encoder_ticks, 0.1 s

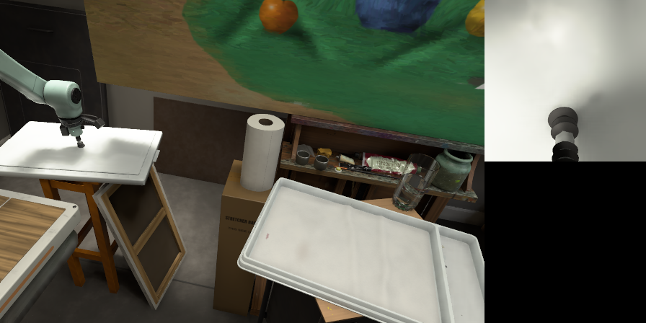R joints -38 92 -30 54 44 39 78, 890 148 669, 8 -3 -100, -96 -29 -7, 0. Camera 51 -498 1322, 81 8 -58, 17 -98 10
1611,3097,1705,2661,2545,2493,2936,0

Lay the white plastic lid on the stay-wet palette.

1610,3097,1706,2665,2546,2489,2936,0
